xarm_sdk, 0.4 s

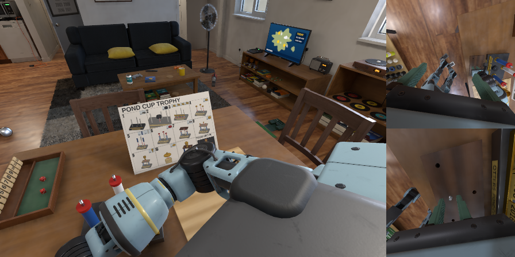R 367 -9 791, -1 0 -100, 84 -54 0, 28. L 298 261 1200, 0 1 -100, 64 -77 -1, 110. Base. Head -46 37. Camera 123 -62 1414, 56 -57 -60, -72 -70 0
right.set_servo_cartesian([367.2, -8.8, 791.0, -179.9, 0.4, 57.0])
right.set_gripper_position(219)
left.set_servo_cartesian([297.6, 260.9, 1199.6, -179.6, -0.4, 39.9])
left.set_gripper_position(850)
base.move(0.0, 0.0, 0.0)
head.move(-45.8, 36.7)

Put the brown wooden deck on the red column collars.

right.set_servo_cartesian([366.5, -8.2, 773.7, -179.9, 0.3, 57.0])
left.set_servo_cartesian([297.6, 260.9, 1199.7, -179.6, -0.4, 39.9])
base.move(-0.1, -0.1, 0.0)
